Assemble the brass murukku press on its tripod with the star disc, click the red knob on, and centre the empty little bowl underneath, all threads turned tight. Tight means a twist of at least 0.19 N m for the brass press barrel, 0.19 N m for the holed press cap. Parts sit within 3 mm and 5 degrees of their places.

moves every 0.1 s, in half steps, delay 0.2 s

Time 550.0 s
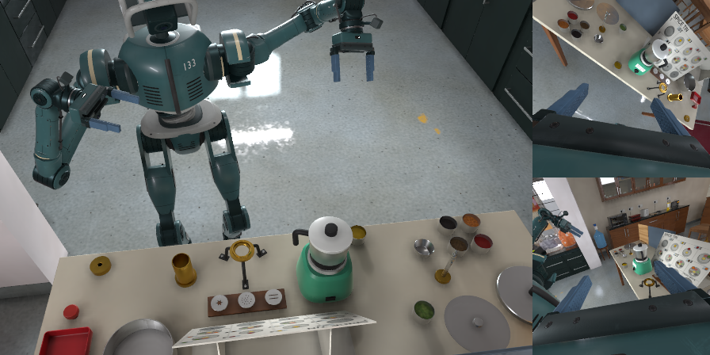C547 R401670458597519482482498402110e323731467 L552678504506577436413473459110e526676598

hold
R500494500 L500494500
R500480500e500480498 L500480500e500482500
R500464500e500464500 L500464500e500464500
R500454500e500454500 L500454500e500454500
R500454500e500454500 L500454500e500456500
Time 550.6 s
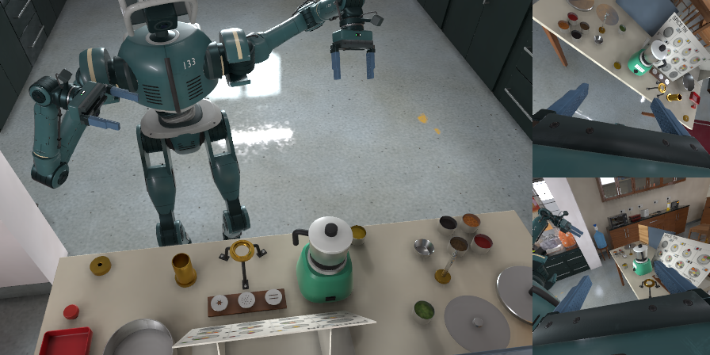C547 R401667458597519482482499402110e323729466 L552675503506577436413473459110e527675598

R500462500e499462506 L500462500e498458502
R500478500e499478506 L500478500e498472504
hold
hold
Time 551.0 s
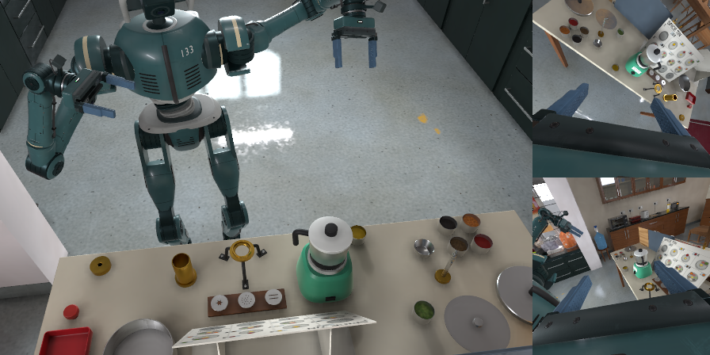C547 R401658458597519482482498402110e323720466 L552666504506577436413473459110e527665598

hold
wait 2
B500501500
B501504500
B503508499
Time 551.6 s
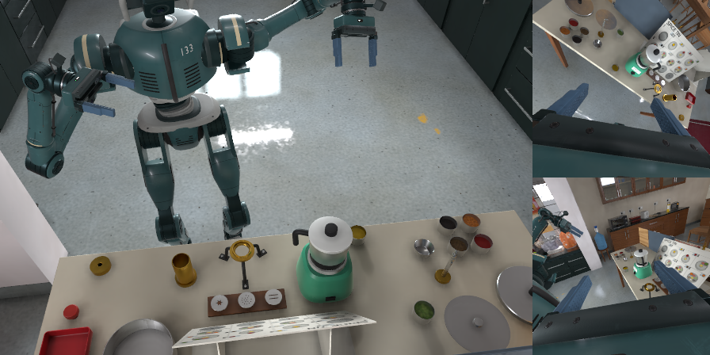C547 R401658458597519482482498402110e323719466 L552666504506577436413473459110e526664598

B505513498
B507517498
B508521498
B509524497
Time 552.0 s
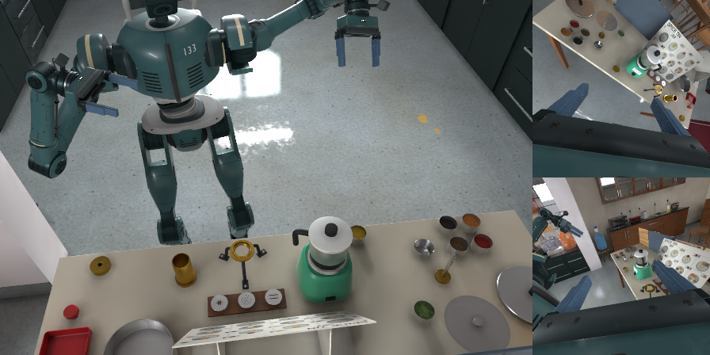C547 R404658458597519482482498402110e326719466 L555665503506577436413473459110e530664597

B510527496
B511530496
B512533497
B513535496
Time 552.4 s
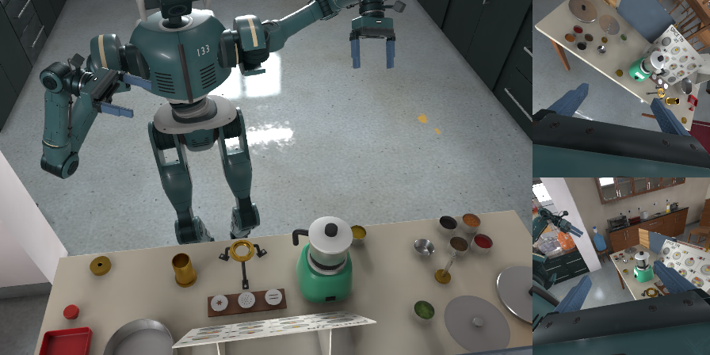C547 R414658457596519481481498402110e336719466 L565666500505577436412473460110e541664595

B514537496
B514538495
B514538496
B514538496
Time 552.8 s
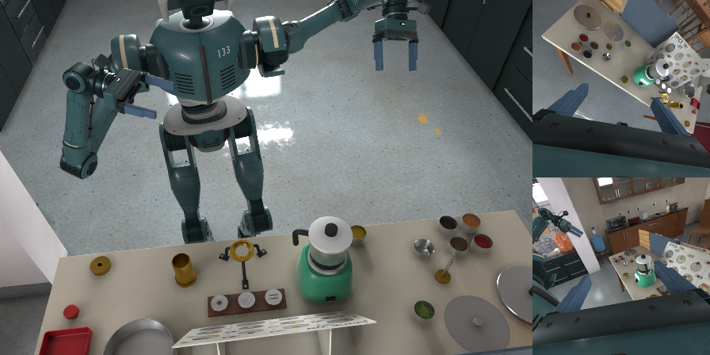C547 R429658455596519480480498402110e351719465 L581666497505577436412473461110e557664592

B514538496
B514537495
B514535495
B513534496
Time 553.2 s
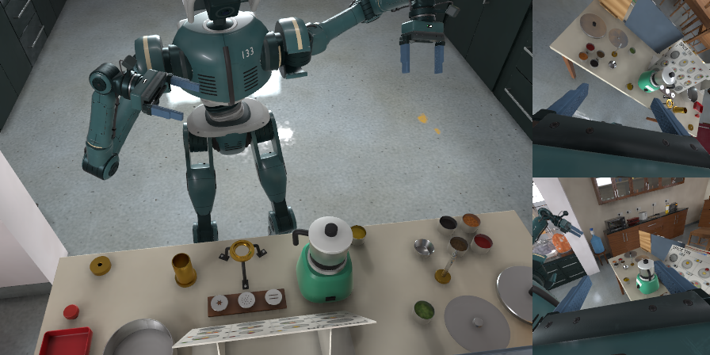C547 R446658453596519479478498402110e368719464 L598666493504577436411473462110e576664588

B512532497
B510529497
B509525497
B508522497
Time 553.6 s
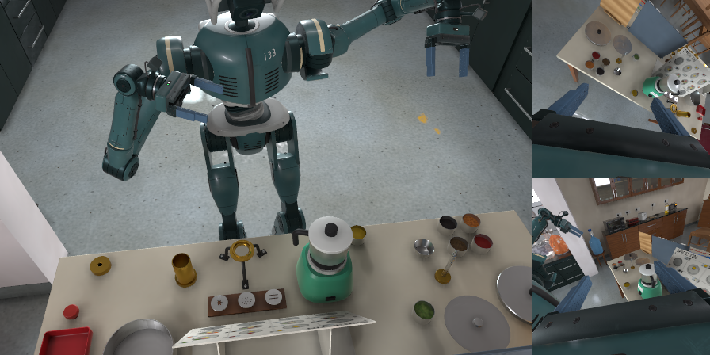C547 R460658451596519477477498403110e383719463 L613666489503577436411473463110e592664585

B507518498
B506514498
B504510499
B502506499
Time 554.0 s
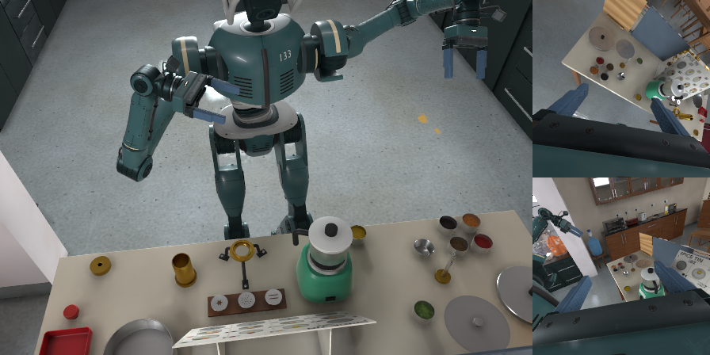C547 R470658449595519477476498403110e392719462 L623666486502577436411473464110e602664582

hold
hold
hold
hold
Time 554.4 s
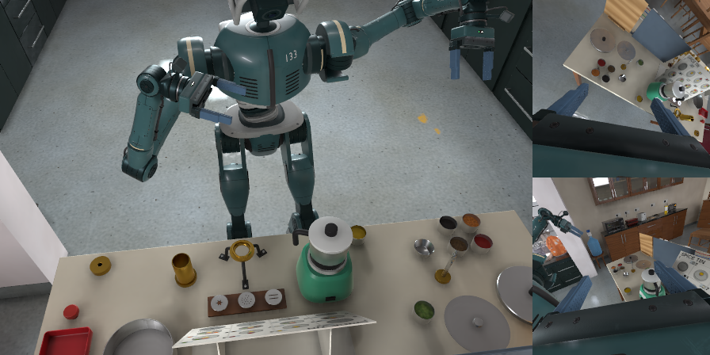C547 R473658449595519476476498403110e395719462 L626666485502577436411473464110e606664581

hold
R496524480507506507460
R492548459517514514460
R488564449523518516461
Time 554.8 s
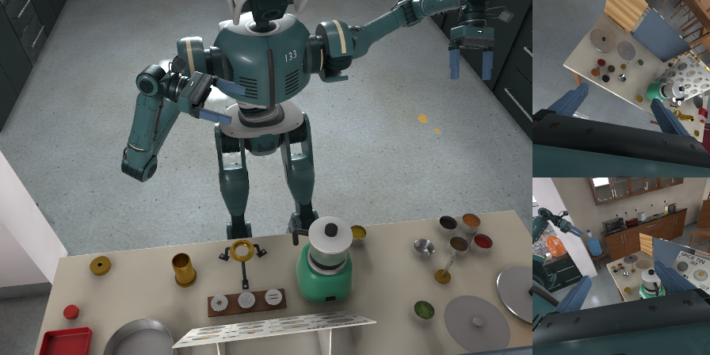C547 R472658449595519476476498403110e395719462 L626666485502577436411473464110e606664581

R487572445524520518500
R487576441524522518500
R487574441524524518500
R485574442522526518500e491504513
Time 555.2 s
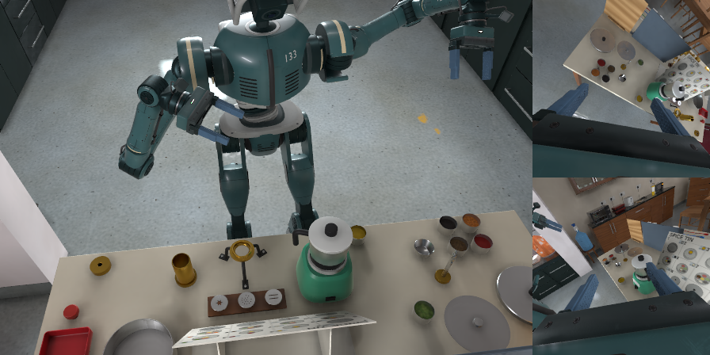C547 R470670439589533469464510407080e391720467 L626666485502577436411473464110e606664581

R485574444522526518500
R487576447523526516500
R485576446521528516500
R484578448519530516500
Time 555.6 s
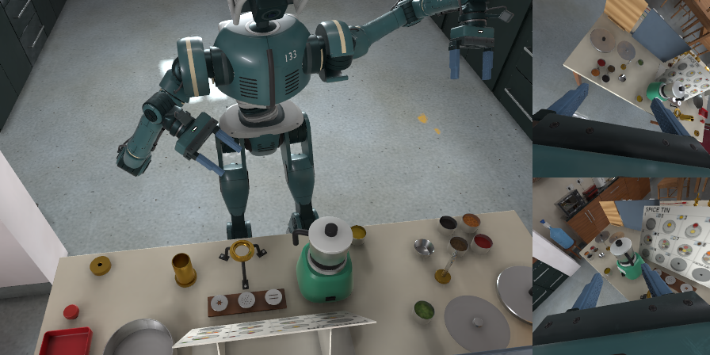C547 R467687426577550461446519418068e388721470 L626666485502577436411473464110e606664581

R486578451519530516500
R486578453519530514500e512512501
R486578455517530514500
R486580455515532515500
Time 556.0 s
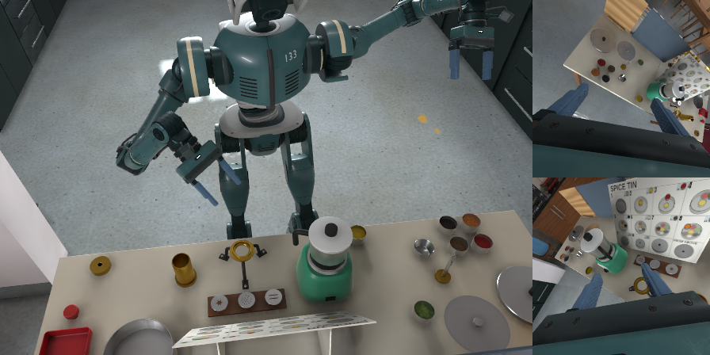C547 R464704415561565455428523435068e388722472 L626666485502577436411473464110e606664581

R488580455515532515500
R488580457513532513500
R486580459511534513500
R486580459511534515500
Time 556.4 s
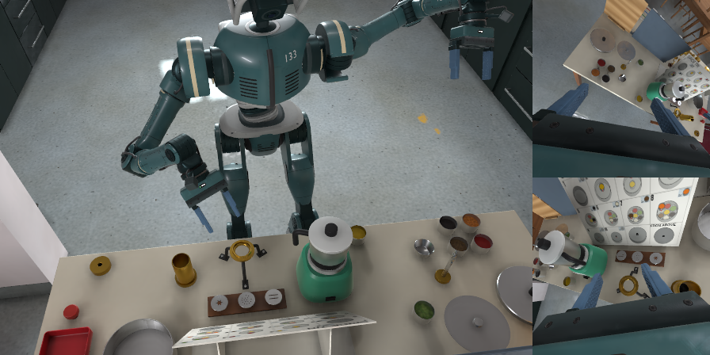C547 R461721405543576452413521456068e391725471 L626666486502577436411473464110e606664581

R486578459511534515500
R488580459509534513500e541518494
R488580459507534513500e533510489
R487580461507534515500e516490475
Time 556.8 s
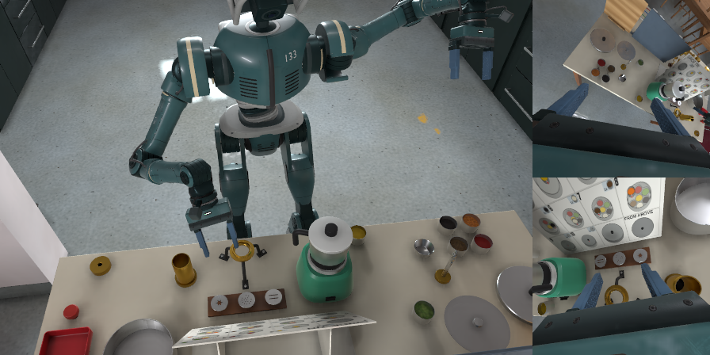C547 R458739396522584450403514481068e397727470 L626666485502577436411473464110e606664581

R487576461505534514500e509476467
R489568467503530512500e511478469
R492552475501524508500e514486477
R495528486e509494487
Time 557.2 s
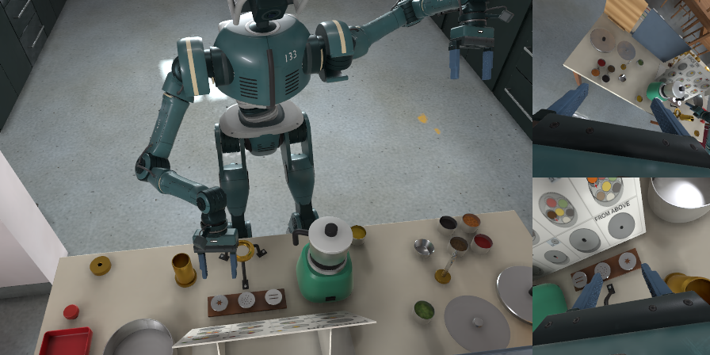C547 R455756387500587451400504507068e402726465 L626666485502577436411473464110e606664581

R498508496500504502500e502496496
hold
hold
hold
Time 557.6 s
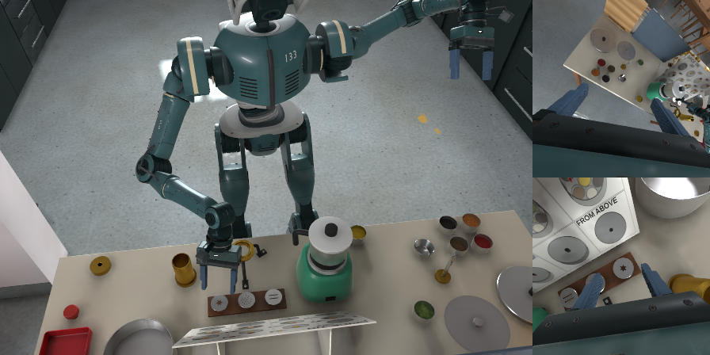C547 R453763384491587452402500518068e404724462 L626666485502577436411473464110e606664581

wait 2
R499520486e501494494
R496540476500500500491e501488488
R496548476e501488486
R498546482e501490490
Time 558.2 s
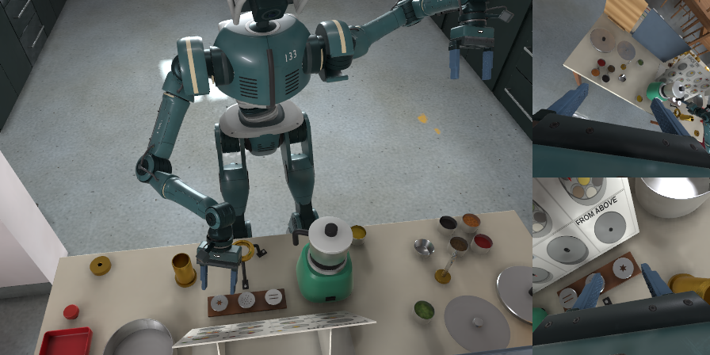C547 R453764383491587452402500518068e405724461 L626666486502577436411473464110e606664581

R499536492e502496496
R500526498
hold
R500506500
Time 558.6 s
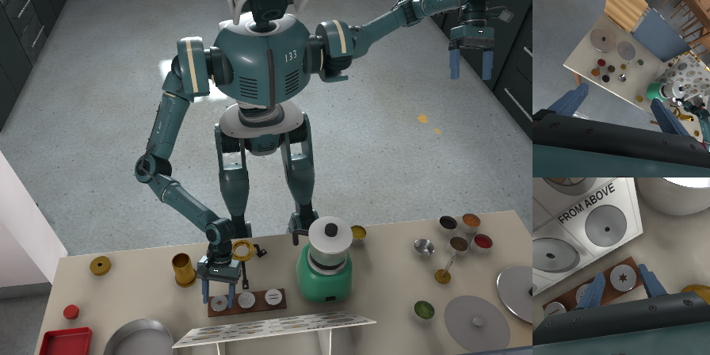C547 R452774379491587452402499518059e405722459 L626666485502577436411473464110e606664581

hold
R500500500
R500498500500500498481
hold
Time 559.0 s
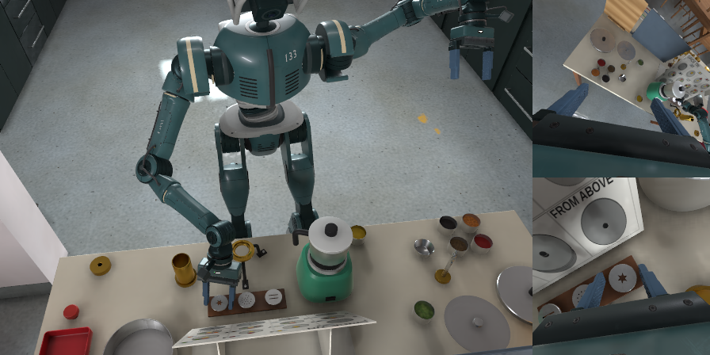C547 R452776379491587452402499518059e406722459 L626666485502577436411473464110e606664581

R500500500500500500500
hold
R500498500
R500482500
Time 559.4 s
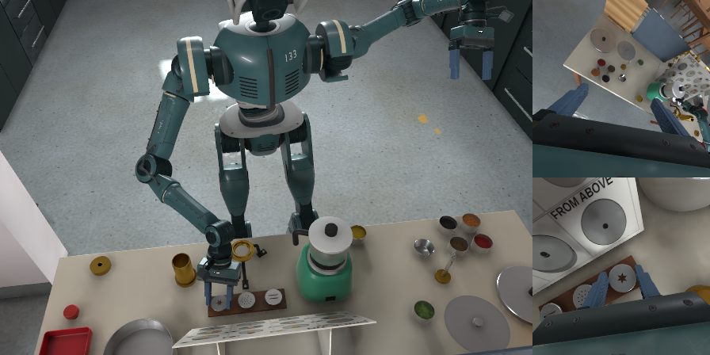C547 R452776379491587452402500518047e405722459 L626666485502577436411473464110e606664581

R500464500500500500490
R498454500
R498456500
R500470498
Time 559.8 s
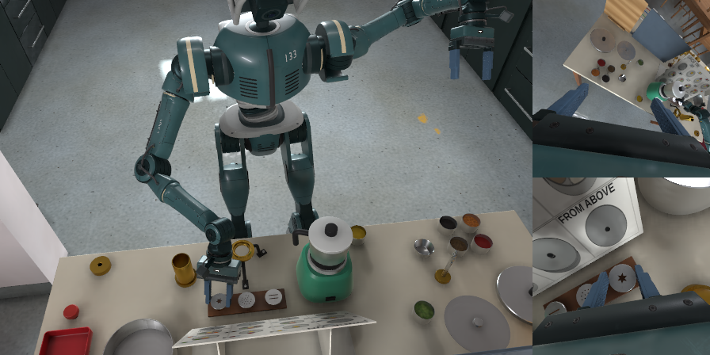C547 R453772379491587452402500518047e405721459 L626666485502577436411473464110e606664581

hold
hold
hold
R502482520502488500500
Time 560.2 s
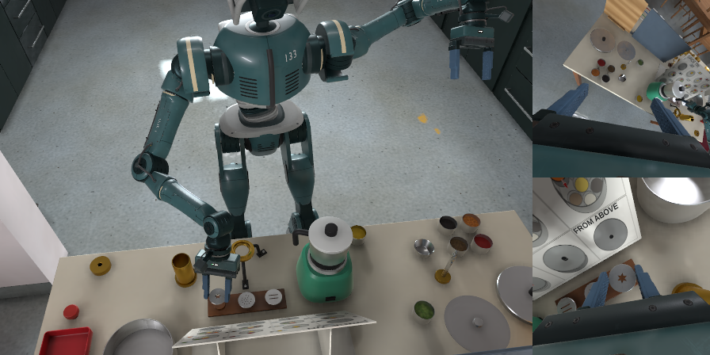C547 R452766379491587452402500518047e404719458 L626666485502577436411473464110e606664581

R504460541502476500500
R505448555502470500500
R508446563504466500500
R510446567502464500500
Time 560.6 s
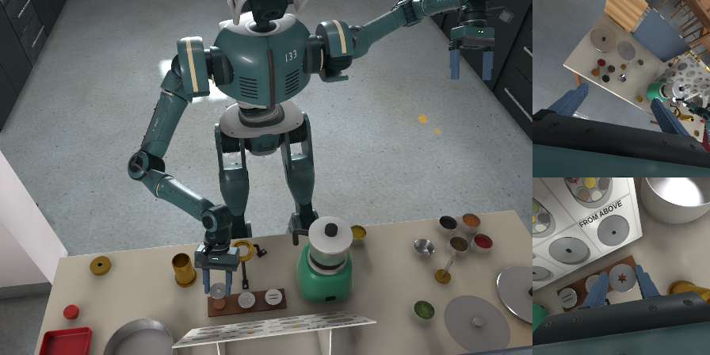C547 R453762383495588452400500509047e399718459 L626666485502577436411473464110e606664581

R514452571502464500500
R519468578502464500500
R523482582500464498500
R527500583498464498500
